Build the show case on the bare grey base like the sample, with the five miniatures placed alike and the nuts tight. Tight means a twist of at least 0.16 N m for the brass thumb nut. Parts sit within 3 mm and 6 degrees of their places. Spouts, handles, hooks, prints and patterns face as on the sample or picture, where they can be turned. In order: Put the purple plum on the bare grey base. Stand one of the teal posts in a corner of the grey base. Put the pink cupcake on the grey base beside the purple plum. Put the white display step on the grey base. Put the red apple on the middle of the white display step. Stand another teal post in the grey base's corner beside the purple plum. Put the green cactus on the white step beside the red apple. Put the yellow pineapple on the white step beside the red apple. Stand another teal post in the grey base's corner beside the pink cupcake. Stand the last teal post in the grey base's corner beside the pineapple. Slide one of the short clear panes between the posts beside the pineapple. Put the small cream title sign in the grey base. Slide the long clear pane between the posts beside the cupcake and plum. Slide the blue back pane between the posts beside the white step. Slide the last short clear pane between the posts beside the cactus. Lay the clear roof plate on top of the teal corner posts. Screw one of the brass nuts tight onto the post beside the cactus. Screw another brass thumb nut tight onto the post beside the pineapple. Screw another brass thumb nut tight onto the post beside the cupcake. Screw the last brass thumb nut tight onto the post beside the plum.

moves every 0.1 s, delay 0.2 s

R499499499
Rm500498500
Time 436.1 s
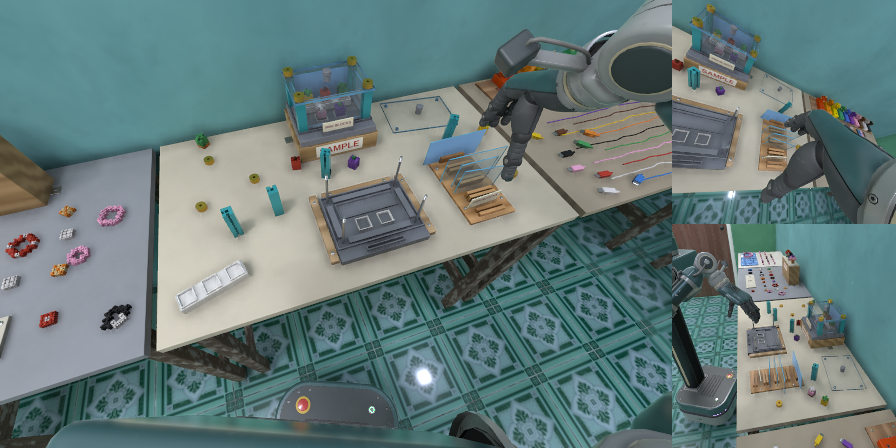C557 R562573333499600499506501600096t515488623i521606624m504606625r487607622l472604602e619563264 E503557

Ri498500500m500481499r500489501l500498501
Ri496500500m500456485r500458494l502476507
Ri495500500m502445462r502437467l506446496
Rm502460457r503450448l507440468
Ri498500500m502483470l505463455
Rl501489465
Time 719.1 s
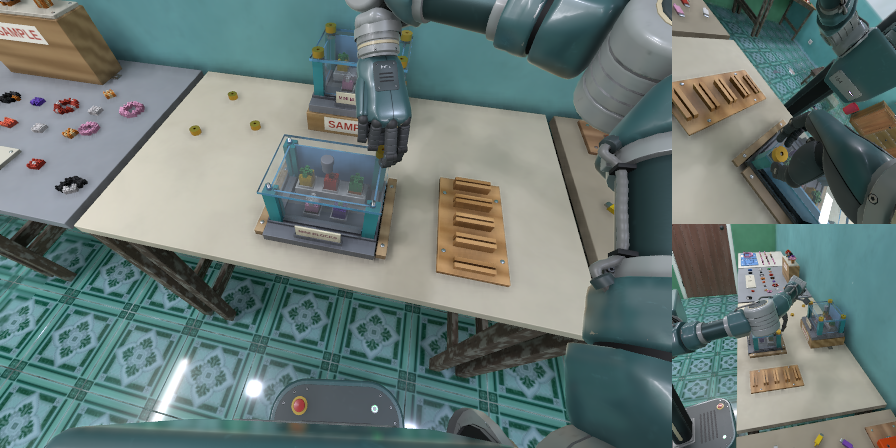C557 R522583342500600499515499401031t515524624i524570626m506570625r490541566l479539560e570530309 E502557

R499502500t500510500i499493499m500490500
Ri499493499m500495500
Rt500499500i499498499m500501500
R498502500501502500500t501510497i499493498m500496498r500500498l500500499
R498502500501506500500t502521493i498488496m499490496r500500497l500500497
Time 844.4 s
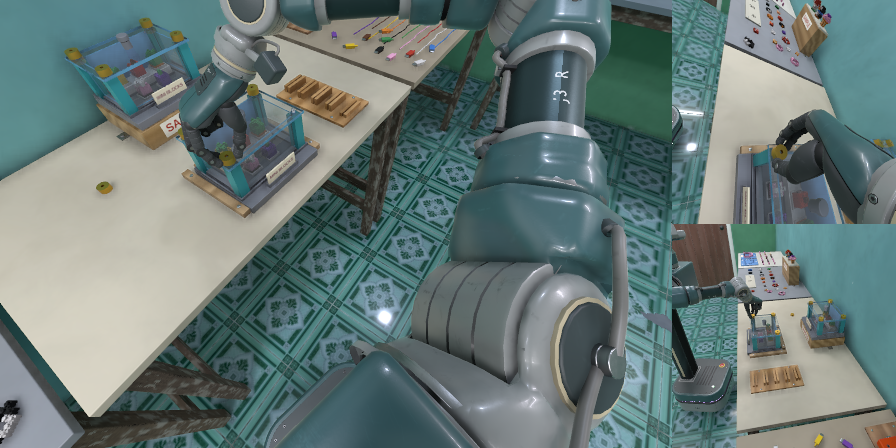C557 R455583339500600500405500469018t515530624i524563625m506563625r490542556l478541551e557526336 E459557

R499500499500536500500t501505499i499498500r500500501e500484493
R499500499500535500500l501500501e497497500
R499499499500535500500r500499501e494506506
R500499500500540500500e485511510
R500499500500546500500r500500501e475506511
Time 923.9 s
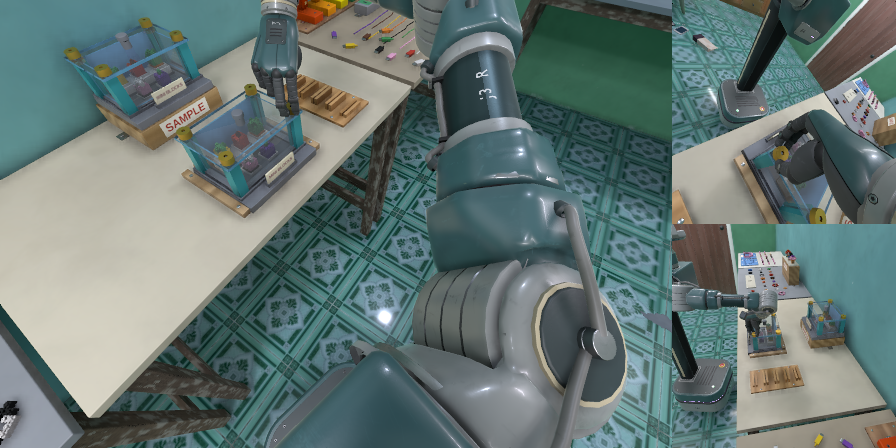C557 R479583373500600499491499400018t510529624i524560625m506564626r490543556l478542551e534529341 E459557

Rt501498500i499502500m500503500
Rt502494500i499508500m500505500r500498503l500499503
Rt503495501i500509501m500504500r500499503
Rt503497500i500506500r500498506l501498506
Rr500499504
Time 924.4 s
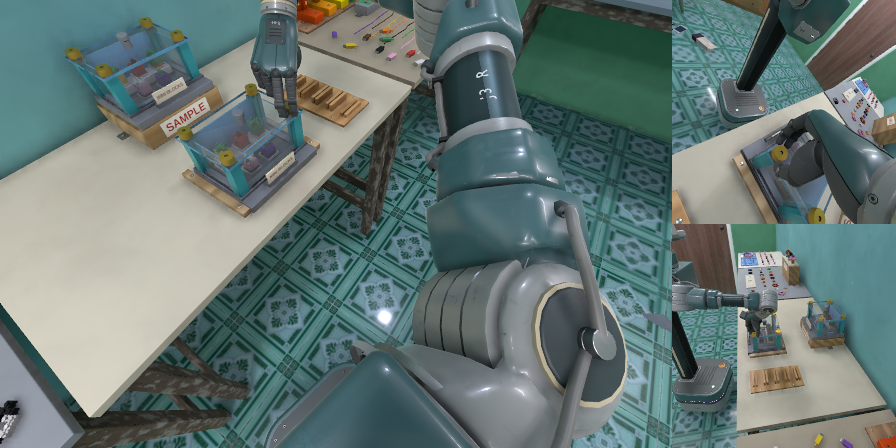C557 R479583373500600499491500400028t512525624i523567625m506569626r490542558l478541552e534529341 E459557

Rt502500500i500499500m501500500l500500503
Rr500500502l500500502
Rr500500502l500500502
Rr500500502
Rr500500502
R500498498501496500500
R501496498501488500500r500499501
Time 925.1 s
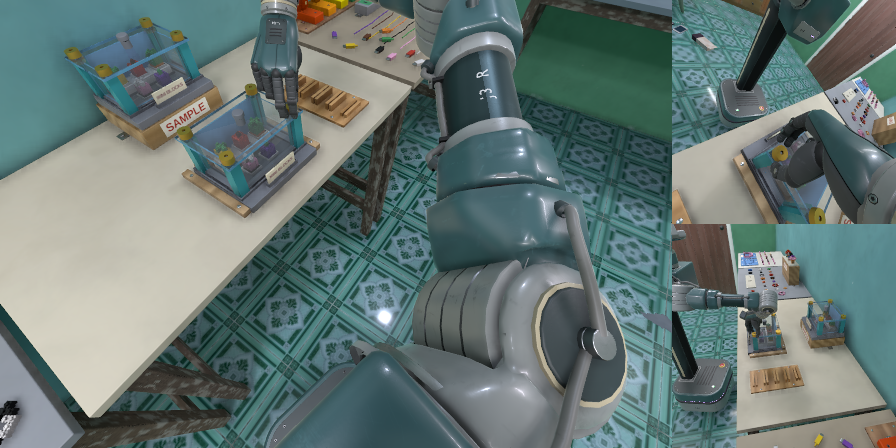C557 R479583373500600500491500400032t515523624i524570625m507570625r490541564l478539559e534529341 E459557

R500496498500478500500
R500498499500467500500e473494498
R499500499500462500500e469482493
R500499498500464500500e473478491
R500500498500472500500
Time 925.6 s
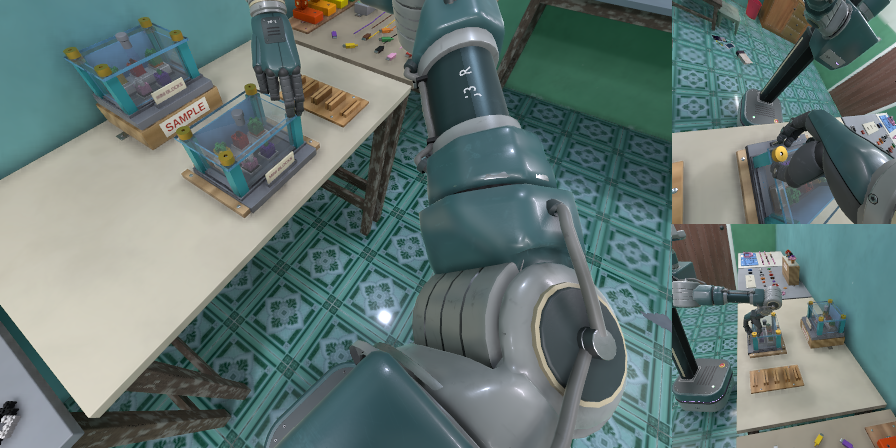C557 R480582373500600500529500404032t515523624i524570625m507570625r490540566l478540559e528527341 E459557

R501501499500482500500
R501502499500491500500
Re496499499
hold
R499499498
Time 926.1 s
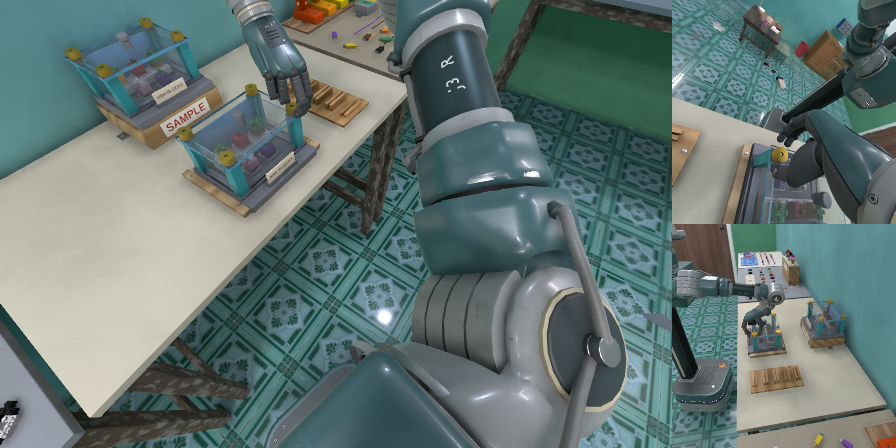C557 R480583373500600499562500422032t515523624i524570625m507570625r490540566l478540559e521522338 E459557

R500499498500500500500
Rt500505500i500495500m500494500
R499500499t500511500i500490500m500489500
Rt500506499i500497499m500497499
Rt501515496i499493498m499494497r500501498l501500498
Rt502524491i498490496m499489494r500500497
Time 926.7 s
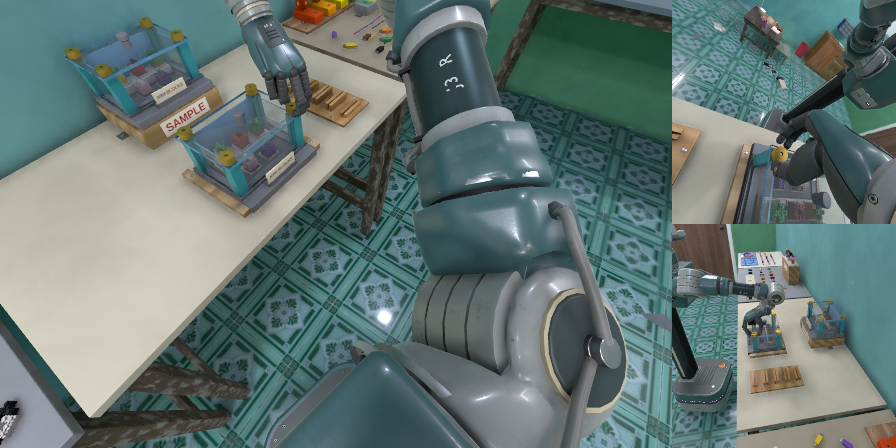C557 R480582373500600500562500422022t515528624i524565626m507565626r490540566l478540559e520521338 E459557

R500499498t503526490i498488496m499487494r500500497l501500497
R500499498501503500500t502523492m500488496r500500497
R500498498500506500500t501519494i499491498m500491497r500500497l500500498
R500498498500510500500t501517494i499492498r500500497l500500498
R500499498500513500500r500500497l500500498
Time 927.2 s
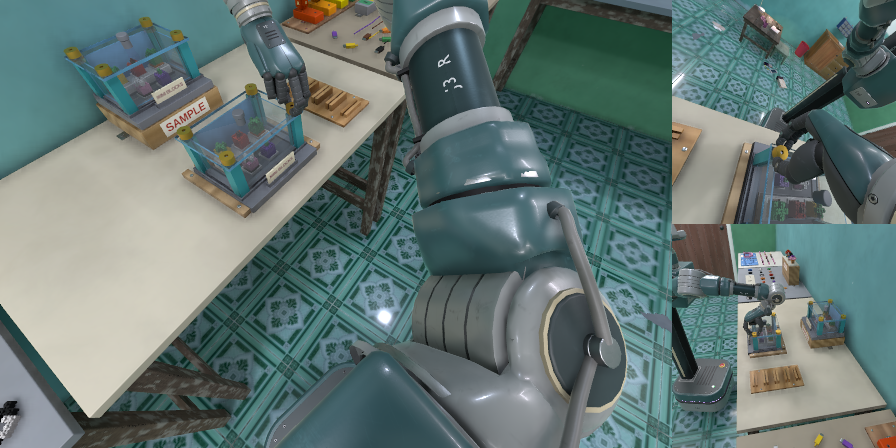C557 R479583373500600500561500421016t515531623i523562624m506563624r490540562l479540556e520521338 E459557

R500499498500515500500l500501498e506510504
R499499498500516500500t504521493i499492497m499489496r500501498l500501498
R499499498500516500500t505524492i498491497m499488495r500501498l500501498e509513505
R499498497500516500500t507526490i498490496m499486494l500501498
R499499497500516500500t508526490i498490496r499501499e511510503
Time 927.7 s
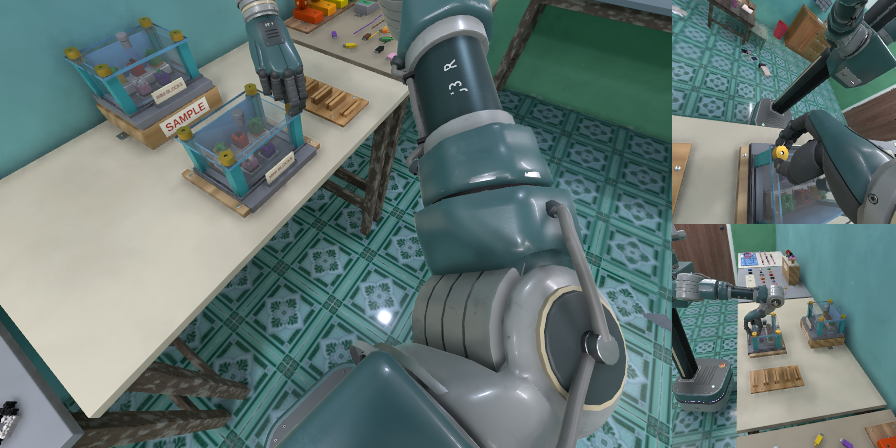C557 R479583373500600500540500409016t512531623i524561625m507564625r490540558l479540553e523524339 E459557

R498499497501516500500t510526490l500501499
R498498497501516500500t512526490r500501499
R498498497500515501500e511507502
R498499497500514501500
R497499497500513501500t512527489i498493498m498485493r499501500
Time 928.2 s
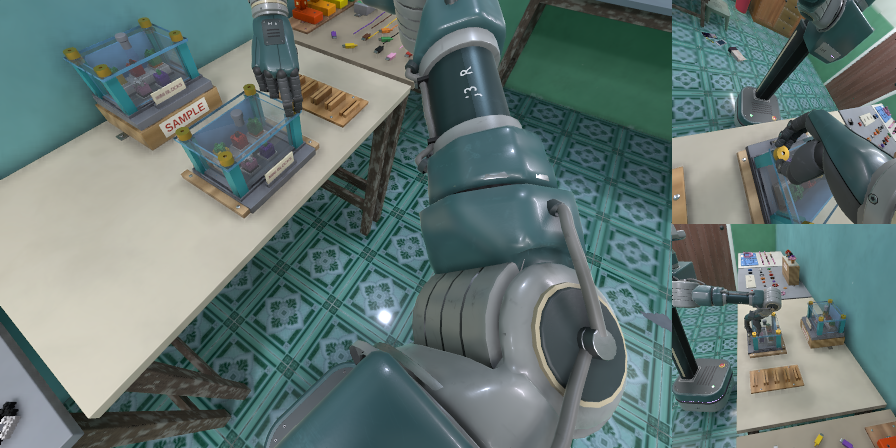C557 R479583373501600500512500401015t510531623i523558624m507564625r490542556l478542551e529528341 E459557

R497499497500511500500
R497499498500509500500
hold
R497499497501503501500
Rt513526490i498493497m500484493
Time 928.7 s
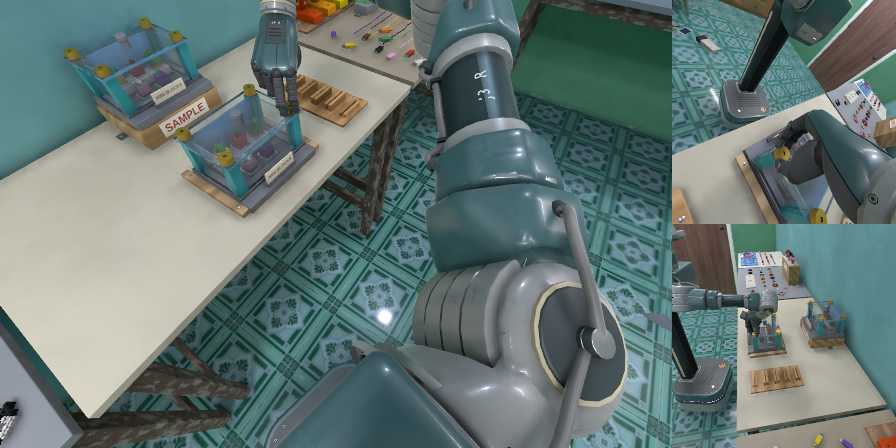C557 R479583373501600499491500400015t511532623i523558624m505565625r490543556l478542551e533529341 E459557

hold
hold
Rt507514496i499496499m500492497
Rt499500500i500500501m499500500
Rt499499500i500501500m500501500
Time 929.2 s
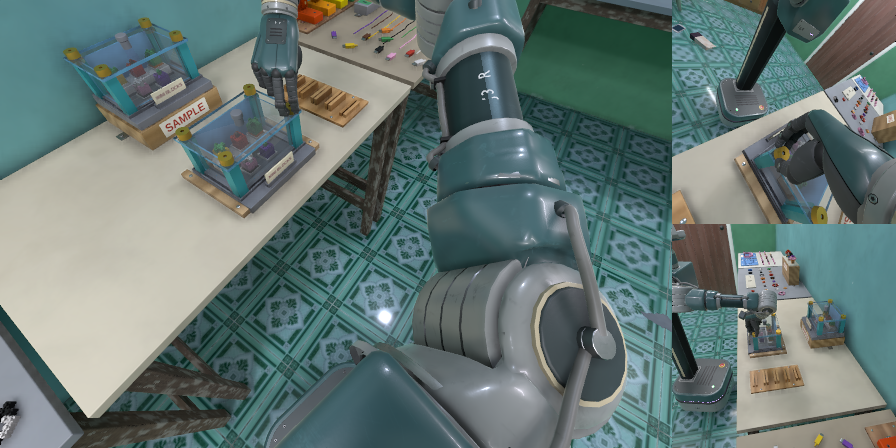C557 R479583373500600500489500401015t511532623i524558624m505565625r489543556l478542551e534529341 E459557

R497499498t500499500i500502500m500502500
Rt501499500i499503500m500502500
Rt501498500i499502500m500503500
Rt502494500i499507500m500505500r500499502l500499503
Rt503494500i500509500m501502500r500498506
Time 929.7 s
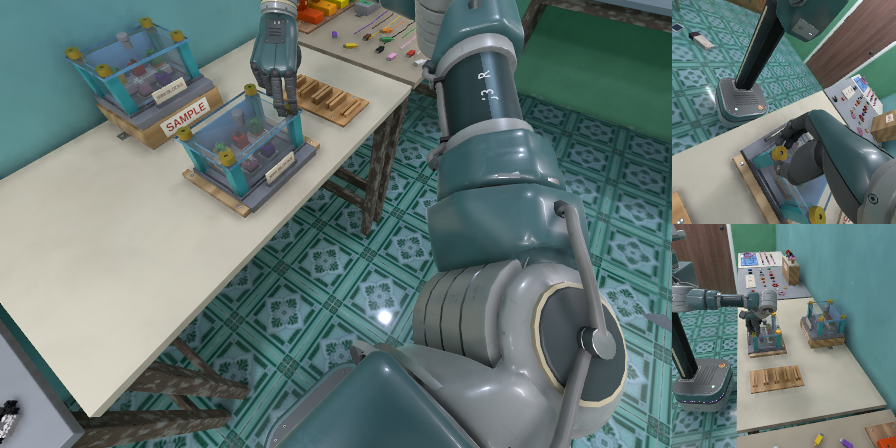C557 R479583373500600500489500401022t511528624i524562625m505567625r489543556l478542551e535529341 E459557

Rt503497500i500508500m501501500r500500505l501498506
Ri500503500r500500503l501499503
Rr500500502l501498503
Ri500499501r500500502l501499503
Rr500500502
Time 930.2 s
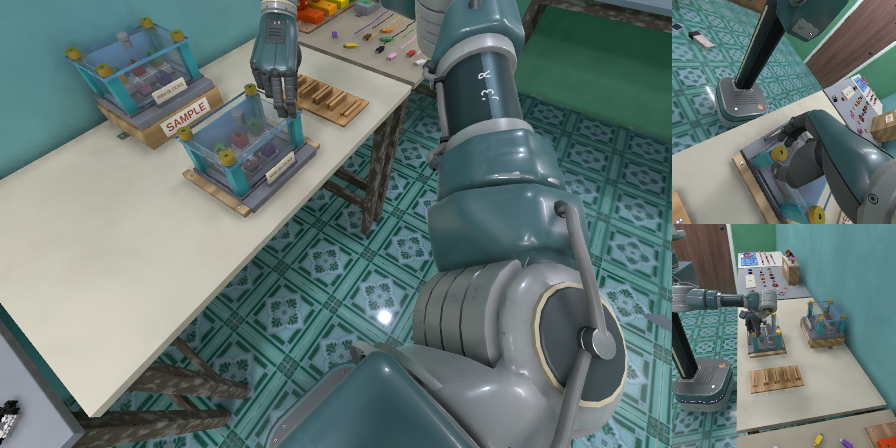C557 R479583373500600500489500401033t514523624i523571625m506570625r490541562l478540556e535529341 E459557

Rr500500502
Rl500500501
R500495498r500499501
R500487498r500499501
R501476496
R503465492
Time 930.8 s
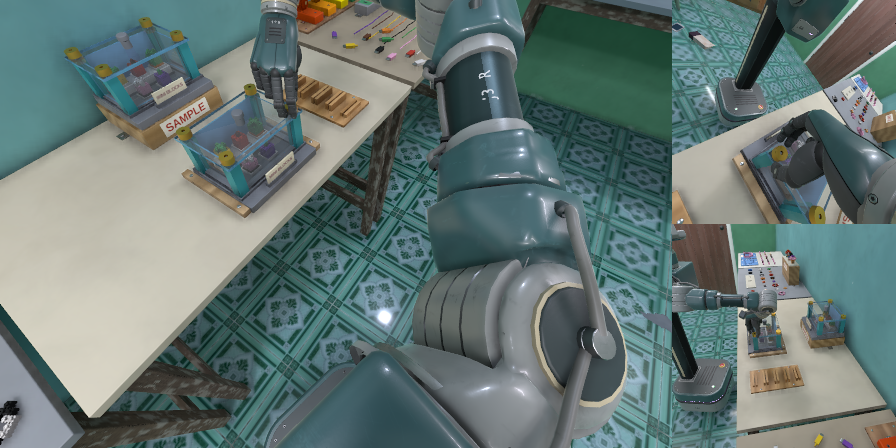C557 R479582373500600500489500401032t514523624i523570626m506570625r490541565l479539559e535529341 E459557

R507460484e511484494
R511462474e522483492
R515469467e530488492
R516474463e532493492
R514480467e527496492
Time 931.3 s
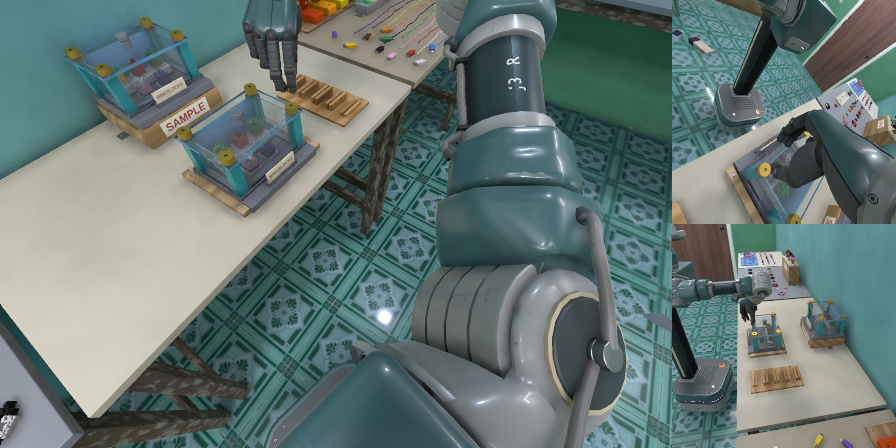C557 R482565367500600500489500401032t514523624i523570626m506570625r490540566l479539559e541522338 E459557

R510486476
R506492485
R502496493
hold
hold
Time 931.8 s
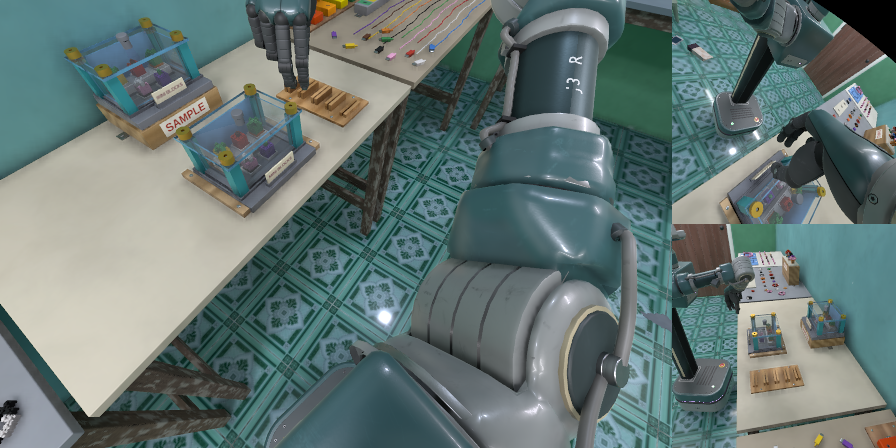C557 R488555353500600500489500401032t514523624i523570626m506570625r490540566l479539559e554520335 E459557

hold
hold
hold
hold
hold
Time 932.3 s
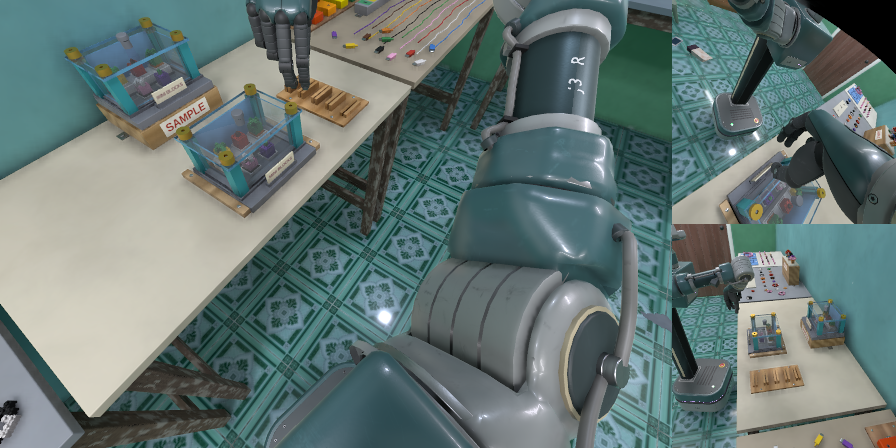C557 R488555353500600500489500401032t514523624i523570626m506570625r490540566l479539559e554520335 E459557

hold
hold
hold
hold
hold
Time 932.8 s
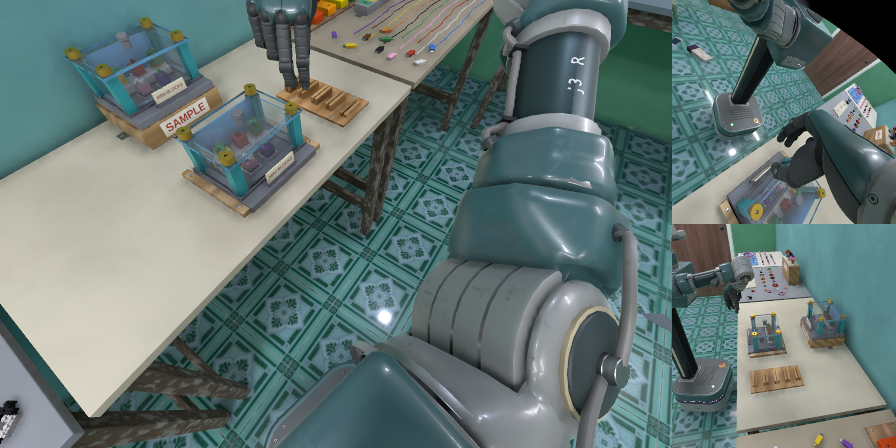C557 R488555353500600500489500401032t514523624i523570626m506570625r490540566l479539559e554520335 E459557

done
